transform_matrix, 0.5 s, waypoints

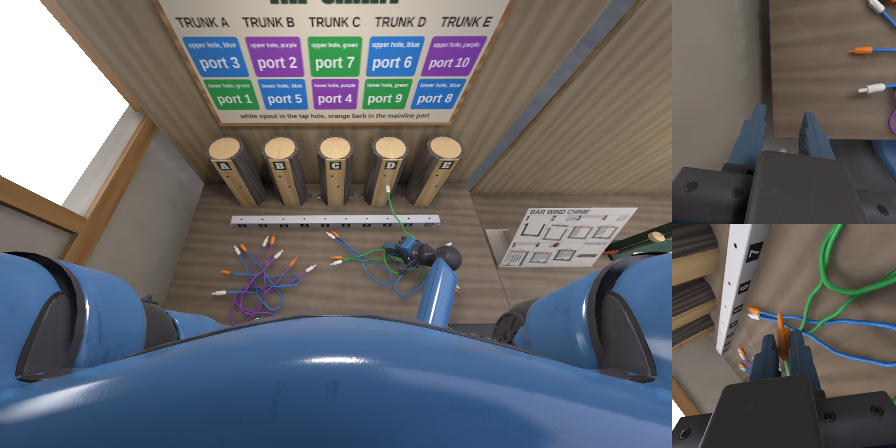R 402 -189 972, 43 55 -71, -49 -52 -70, 15. L 205 549 1092, 50 22 -84, -19 -92 -35, 35. Base. Head 0 62. Camera 94 1 1738, 47 0 -88, 0 -100 0
right matrix: 0.757 -0.492 0.429 0.402 -0.651 -0.520 0.553 -0.189 -0.049 -0.698 -0.714 0.972; gripper: 0.015
left matrix: 0.845 -0.190 0.500 0.205 -0.335 -0.917 0.218 0.549 0.417 -0.351 -0.838 1.092; gripper: 0.035
base: 0.000 0.000 0.000
head: 0.000 1.081

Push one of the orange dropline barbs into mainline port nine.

right matrix: 0.394 -0.760 0.518 0.418 -0.828 -0.049 0.558 -0.246 -0.399 -0.649 -0.648 0.978; gripper: 0.000
left matrix: 0.846 -0.190 0.499 0.205 -0.335 -0.917 0.218 0.549 0.416 -0.352 -0.839 1.092
